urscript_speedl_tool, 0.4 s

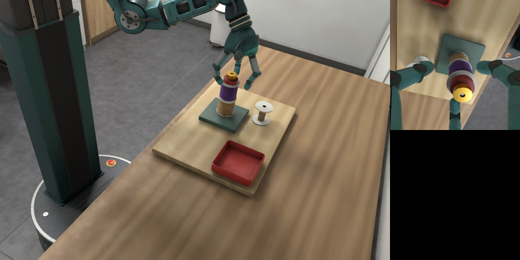R 165 529 856, 0 100 0, -75 0 67, 74, tips 0 -44 153, 39 22 152, -40 23 153. Base. Camera 1520, 6 65 76, 100 -9 0

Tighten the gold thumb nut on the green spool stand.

speedl(in_tool([-0.011, 0.031, 0.000, 0.00, 0.00, 0.00]), a=5)
rq_move(129)
set_thumb([0.000, 0.000, 0.000])
set_index([0.000, 0.000, 0.000])
set_middle([0.000, 0.000, 0.000])
set_base([0.000, 0.000, 0.000])
